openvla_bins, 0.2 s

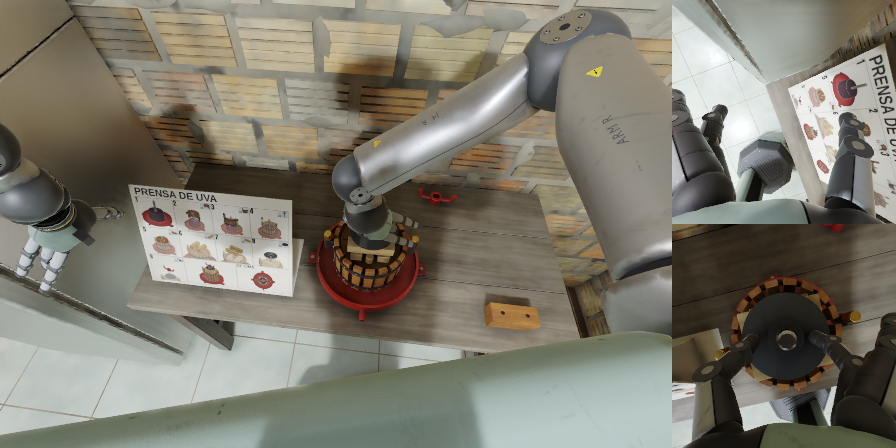R 88 4 761, 16 11 98, 96 23 -18, 57, tips 0 -38 145, 23 101 130, 0 37 147, -23 101 131. L -499 32 620, -36 31 88, 51 -72 47, 126, tips 0 76 145, 23 -102 129, 0 -74 146, -23 -101 130. Base. Camera 871, 0 -54 -84

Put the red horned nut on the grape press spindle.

128 126 125 128 128 128 116 128 128 128 128 128 128 128 128 128 128 128 128 128 128 128 128 128 128 255 128 128 128 128 128 128 128 128 128 128 128 128 128 128 128
